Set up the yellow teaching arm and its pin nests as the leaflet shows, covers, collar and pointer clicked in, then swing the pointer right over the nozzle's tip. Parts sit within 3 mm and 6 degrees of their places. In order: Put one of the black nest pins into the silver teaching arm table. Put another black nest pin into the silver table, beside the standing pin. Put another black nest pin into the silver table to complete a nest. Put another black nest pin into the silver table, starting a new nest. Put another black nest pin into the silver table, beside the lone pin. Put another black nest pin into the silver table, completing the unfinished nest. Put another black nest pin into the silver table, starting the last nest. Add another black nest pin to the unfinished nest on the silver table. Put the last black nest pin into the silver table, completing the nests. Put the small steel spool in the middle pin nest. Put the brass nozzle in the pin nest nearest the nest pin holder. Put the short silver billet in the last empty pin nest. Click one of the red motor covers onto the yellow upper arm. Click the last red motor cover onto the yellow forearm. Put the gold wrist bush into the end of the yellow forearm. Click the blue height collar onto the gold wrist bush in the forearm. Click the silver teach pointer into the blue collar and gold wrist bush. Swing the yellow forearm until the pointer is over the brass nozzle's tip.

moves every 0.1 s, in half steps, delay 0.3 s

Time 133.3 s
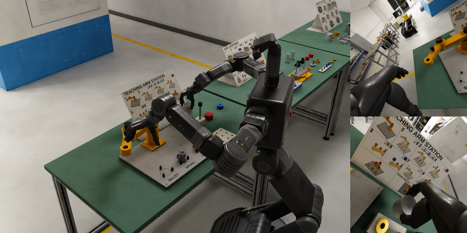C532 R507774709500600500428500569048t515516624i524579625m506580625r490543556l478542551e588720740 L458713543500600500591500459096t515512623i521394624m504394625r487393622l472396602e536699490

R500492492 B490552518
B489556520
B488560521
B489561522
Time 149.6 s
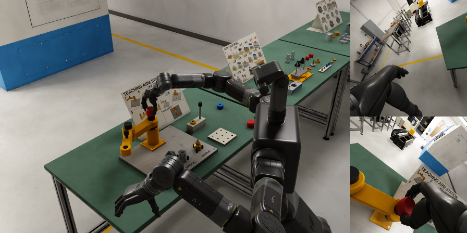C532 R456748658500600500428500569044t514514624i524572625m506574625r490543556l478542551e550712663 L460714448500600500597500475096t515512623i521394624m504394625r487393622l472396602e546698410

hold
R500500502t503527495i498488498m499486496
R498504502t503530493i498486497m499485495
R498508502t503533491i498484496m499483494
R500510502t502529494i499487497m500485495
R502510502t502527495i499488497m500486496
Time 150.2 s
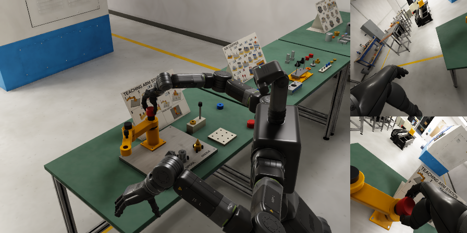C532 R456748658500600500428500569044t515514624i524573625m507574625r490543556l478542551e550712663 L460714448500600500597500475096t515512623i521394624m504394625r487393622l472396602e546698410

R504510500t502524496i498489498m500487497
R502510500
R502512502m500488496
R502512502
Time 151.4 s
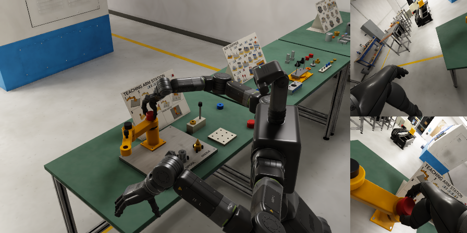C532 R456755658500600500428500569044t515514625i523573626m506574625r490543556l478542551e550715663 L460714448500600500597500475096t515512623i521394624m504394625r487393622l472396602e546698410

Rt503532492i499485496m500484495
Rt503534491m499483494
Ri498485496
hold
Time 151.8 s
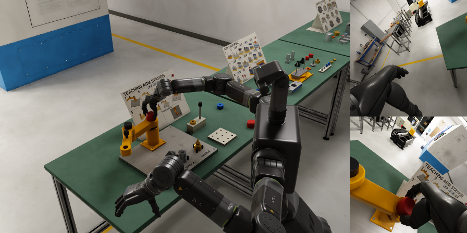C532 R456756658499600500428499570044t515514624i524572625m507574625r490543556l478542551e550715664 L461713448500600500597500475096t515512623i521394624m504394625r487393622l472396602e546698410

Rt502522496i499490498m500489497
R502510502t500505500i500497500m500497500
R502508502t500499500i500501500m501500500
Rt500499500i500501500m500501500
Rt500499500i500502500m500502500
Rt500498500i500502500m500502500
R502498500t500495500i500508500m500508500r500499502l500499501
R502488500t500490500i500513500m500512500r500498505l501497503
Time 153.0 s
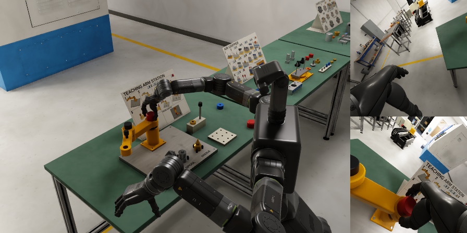C532 R456757658500600500428500569061t515507624i524583626m506583626r490542558l478540552e550716663 L460713448500600500597500475096t515512623i521394624m504394625r487393622l472396602e546698410

R542462513500504500500
R572480523500510500500r500500502l500500502
R596500530500514500500r500500501l500500502
R611520534500518500500
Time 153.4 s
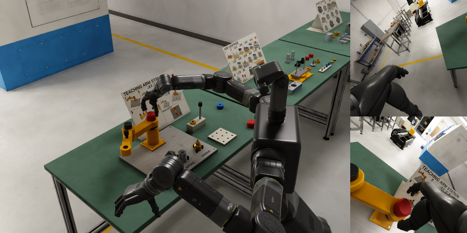C532 R457749659500600500428500570076t515501624i524592626m506592626r490540564l479539556e551713664 L460714448500600500597500476096t515512623i521394624m504394625r487393622l472396602e546698410

R613528536498520500500l501500501
R611532534498522498500
R613534534500526498500
R611534532500530498500
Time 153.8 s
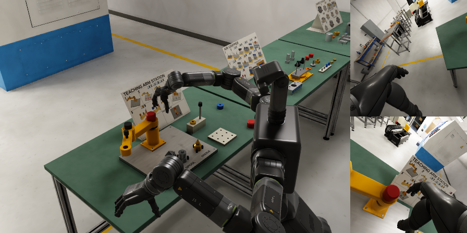C532 R474748663499600501435499576076t515501624i524592626m506592626r490540566l478539559e565713671 L460713448500600500597500475096t515512623i521394624m504394625r487393622l472396602e546698410

R611534534500532498500
R609532534498534498500
R611534534498536498500
R611534534500536500500
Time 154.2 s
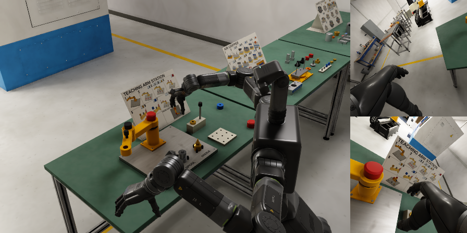C532 R496755670499600501449499586076t515501624i524592626m506592626r490540566l479539559e583715676 L461713448500600500597500475096t515512623i521394624m504394625r487393622l472396602e546698410

R611534534500536500500
R609532534500538498500
R609532532500538498500
R607532532500536498500
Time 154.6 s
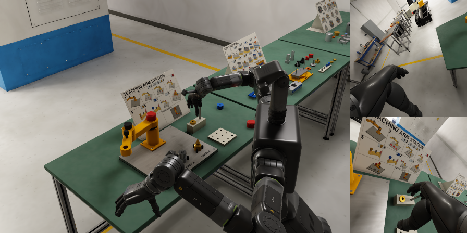C532 R517761677499600500470500595076t515501624i524592626m506592626r490540566l479539559e601715677 L461713448500600500597500475096t515512623i521394624m504394625r487393622l472396602e546698410

R609534534500538498500e584486479
R607532534498536500500e580488473
R607532532498536500500e578488469
R609530534500534500500e573480465
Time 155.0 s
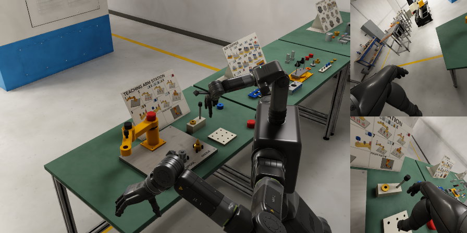C532 R539768683500600500495500600076t515501624i524592626m506592626r490540566l479539559e618712675 L461713448500600500597500475096t515512623i521394624m504394625r487393622l472396602e546698410

R609534534500532498500e569480463
R609532534500530498500e569482459
R607534532500528498500e561482459
R607532532500524500500e559480455
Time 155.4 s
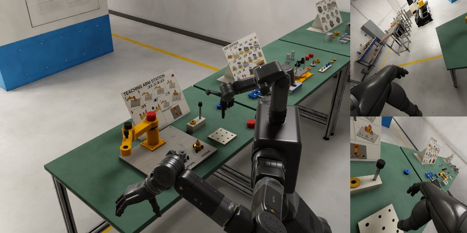C532 R561774689499600500520500598076t515501624i524592626m506592626r490540566l479539559e633709669 L461713448500600500597500475096t515512623i521394624m504394625r487393622l472396602e546699410

R605534532500522500500e551480457
R603542532500518500500e545486459
R590550529500514498500e534492469
R564552521500510498500
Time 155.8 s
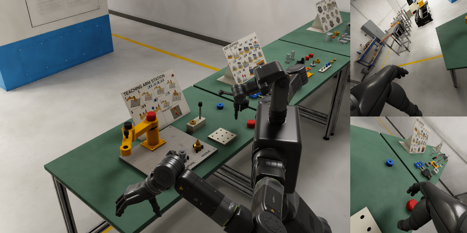C532 R582781696500600500538500593076t515501624i524592626m506592626r490540566l479539559e646705660 L461713448500600500597500475096t515512623i521394624m504394625r487393622l472396602e546698410

R536544511
R512528506
R504514502
hold
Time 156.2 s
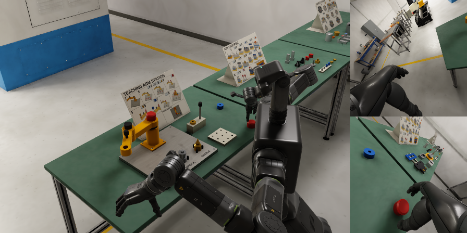C532 R600791701500600500547500588076t515501624i524592626m506592626r490540566l479539559e652704654 L461713448500600500597500475096t515512623i521394624m504394625r487393622l472396602e546698410

hold
hold
hold
hold
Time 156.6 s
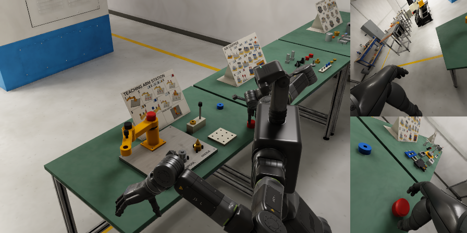C532 R602795702500600500548500588076t515501624i524592626m506592626r490540566l479539559e652704655 L461713448500600500597500476096t515512623i521394624m504394625r487393622l472396602e546698410

hold
hold
R494500500
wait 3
R498506500t500502500i500498500m500497500
R496514500t500505500i500496500m500495500
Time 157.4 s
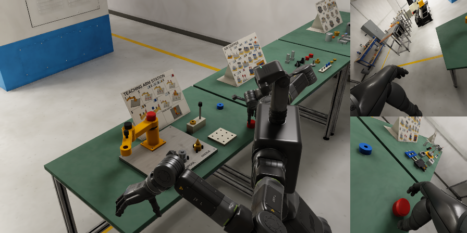C532 R602795702500600500548500588076t515501624i524592626m506592626r490540566l479539559e651704655 L461713448500600500597500475096t515512623i521394624m504394625r487393622l472396602e546698410

R496526500i500496500
R496532502t500504500i500496500m500495500
R500530502t500504500i500496500m500495500e492514508
R500522500t500504500i500496500m500495500e494510506
R498512498t500504500i500495500m500495500e500504502
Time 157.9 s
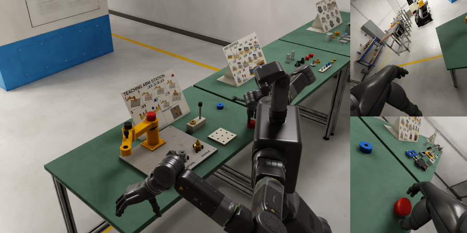C532 R602797702500600500548500588069t515505624i524589626m506588626r490540566l479539559e650705657 L461713448500600500597500475096t515512623i521394624m504394625r487393622l472396602e546698410

Rt500504500i500495500m500495500
Rt500504500i500495500m500495500
Rt500504500i500495500m500495500
Rt500504500i500495500m500495500
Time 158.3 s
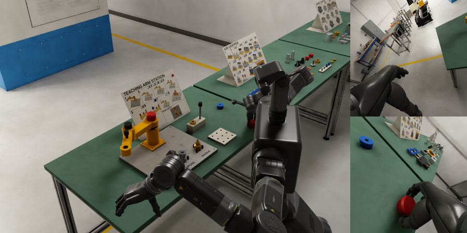C532 R602802702500600500548500588059t515509624i524584626m506582626r490540566l479539559e648706658 L461713449500600500597500475096t515512623i521394624m504394625r487393622l472396602e546698410

Rt500504500i500495500m500494500
Rt500499500i500495500m500499500
Ri500494500
Rt500501500i500499500m500498499
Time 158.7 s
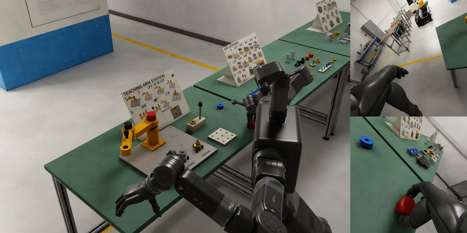C532 R602802702500600500548500588049t515513624i524577626m506577626r490540566l479539559e648706658 L461713448500600500597500475096t515512623i521394624m504394625r487393622l472396602e546698410

Rt501515498i499496499m500492498r500500499l500500499
Rt502527495i499490497m500487496r500500497l500500498
R498498502t503534492i498485496m500484495l500500497
R498488502t502532492r500500497
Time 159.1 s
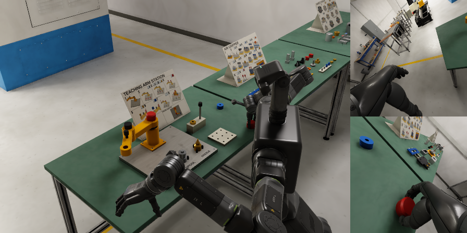C532 R602802702500600500548500588048t515511625i524573626m506575626r490540566l479539559e648706658 L461713448500600500597500475096t515512623i521394624m504394625r487393622l472396602e546698410

R496474500t502533492i498484497m499483495r500500497l501501498
R484456492r500500497l501501498
R466442485500498500500i498484496m500483494r500500497l501501498
R438436473500494500500r500500497l500500498e498502502
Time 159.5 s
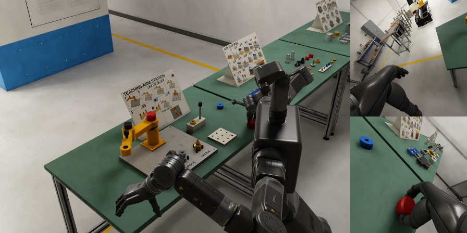C532 R602802702500600500548500588043t516515624i524573625m506574625r490540563l479539556e648706658 L461713449500600500597500475096t515512623i521394624m504394625r487393622l472396602e546698410

R413440461500490500500
R397450456500486500500r500501498l500500498
R395458454500484500500
R393462454500482500500
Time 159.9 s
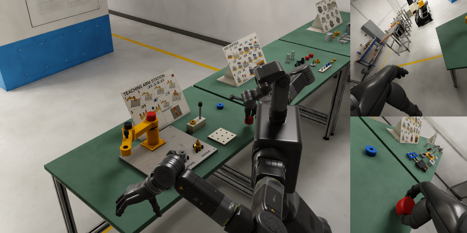C532 R596792699500600500547500588043t515515624i524572625m506573625r490540559l479540554e650705657 L461713448500600500597500475096t515512623i521394624m504394625r487393622l472396602e546698410

R393462454500480500500r499501499l500501499e439526541 L498500500
R391462454500476500500
R393462454500474500500
R393462454500472500500r500501499l500501500
